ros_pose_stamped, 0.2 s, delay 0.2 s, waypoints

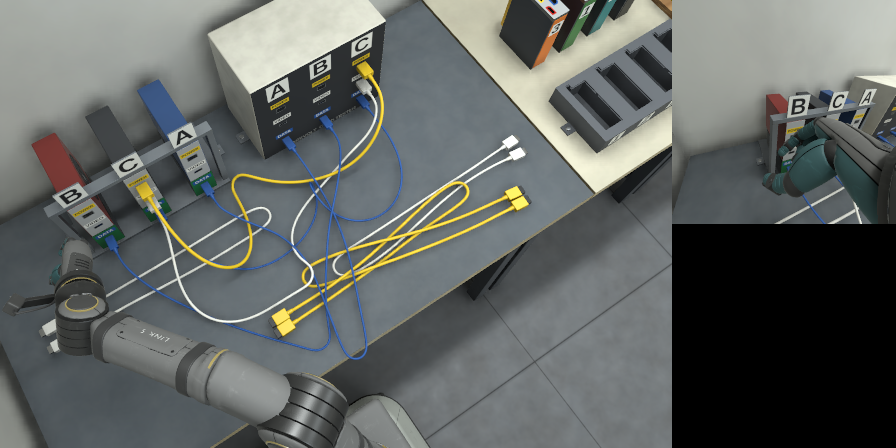R 596 231 191, 44 46 -77, 73 -69 1, 17, tips 13 19 105, 13 60 105, 5 36 62. Base. Camera 91 40 1127, 32 -21 -92, -55 -84 0
pose: {position: {x: 0.5964, y: 0.2306, z: 0.1907}, orientation: {x: -0.864, y: -0.373, z: -0.313, w: 0.130}}
gripper: {position: 0.0169}
thumb: {thumb_x: 0.0130, thumb_y: 0.0187, thumb_z: 0.1045}
index: {index_x: 0.0131, index_y: 0.0602, index_z: 0.1053}
middle: {middle_x: 0.0048, middle_y: 0.0361, middle_z: 0.0618}
base: {forward: 0.0000, left: 0.0000, turn_left: 0.000}

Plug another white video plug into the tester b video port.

pose: {position: {x: 0.5940, y: 0.2533, z: 0.1393}, orientation: {x: -0.781, y: -0.523, z: -0.284, w: 0.189}}
gripper: {position: 0.0165}
thumb: {thumb_x: 0.0132, thumb_y: 0.0181, thumb_z: 0.1048}
index: {index_x: 0.0130, index_y: 0.0597, index_z: 0.1052}
middle: {middle_x: 0.0047, middle_y: 0.0363, middle_z: 0.0621}
base: {forward: -0.0001, left: 0.0000, turn_left: 0.000}
